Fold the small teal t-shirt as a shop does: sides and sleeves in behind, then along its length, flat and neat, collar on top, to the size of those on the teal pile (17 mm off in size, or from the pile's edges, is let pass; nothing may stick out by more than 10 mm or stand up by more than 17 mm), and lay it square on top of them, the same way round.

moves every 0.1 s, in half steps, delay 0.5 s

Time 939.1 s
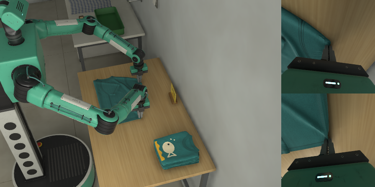C543 R492855573500600500597500526003e453771493 L491854653500600501597499526002e412764692

R496484500 L494470499
R496482500 L492466497
R494480499500500498500 L488462497
R492480499502500496500 L484458496500500496500
R490478499503500490500 L479456493501500490500e486470529
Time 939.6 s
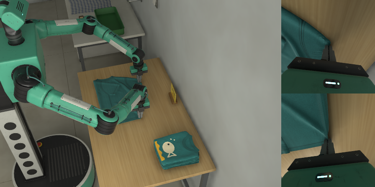C543 R491855573500600500597500526003e452771492 L490854653500600501597500526002e412763693

R490478497504500486500 L472458495502500486500e484466534
Re501490492 L480472496e490480519
R496494500
hold
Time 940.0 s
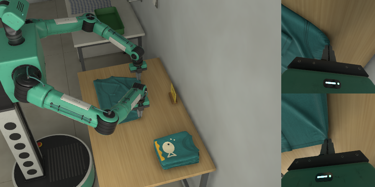C543 R491852573501600500597499526003e452769491 L489847653501600501597499526002e411759696

hold
hold
hold
hold
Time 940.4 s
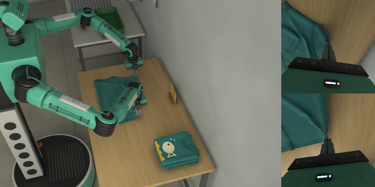C543 R489848572507600502596492526003e452767488 L485840652508600502596492526002e408754702

R496498500
hold
hold
hold
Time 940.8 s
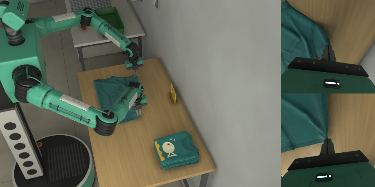C543 R489849573507600502596493526003e452767488 L485840652507600502596493526002e408754702

hold
R494492497501500492500 L484484496503500492500
R490486497504500486500 L471472492503500488500
R484482496504502484500 L461464489504500484500
R482482496504502486500 L457466489504500484500
R482484496504500484500 L453472488504500484500
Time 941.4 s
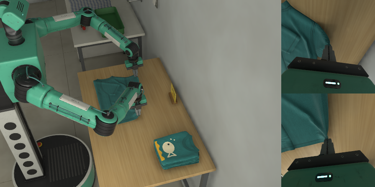C543 R489848572507600502596493526003e452767488 L485840652507600502596493526002e408754701

R480486496504500484500 L449476488504500484500
R478488495504500482500 L445478485504500484500
R478490495504500482500 L442480483504500484500e479488522
R479492493504500482500 L440486483504500484500e482492518
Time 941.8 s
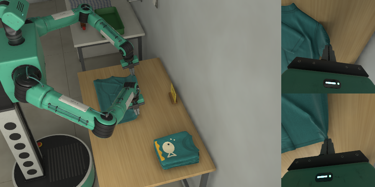C543 R487846572517598504595482525003e451766483 L478834650517598505595482525002e403750708

R481494494504500482500 L439490484504500484500e484498514
R478496495504500484500 L439496484504500484500
R478498495504500484500 L439500484506500483500
R481498494504500482500 L441506485506500483500
